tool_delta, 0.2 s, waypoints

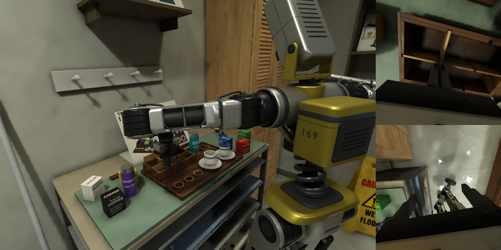R 638 304 962, 0 100 0, 81 0 -58, 110. L -108 443 769, 0 100 0, 71 0 71, 4. Base. Camera 501, -1 31 95, 100 4 0

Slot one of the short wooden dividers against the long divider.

R500500500 L500500502500500500512 B500500500
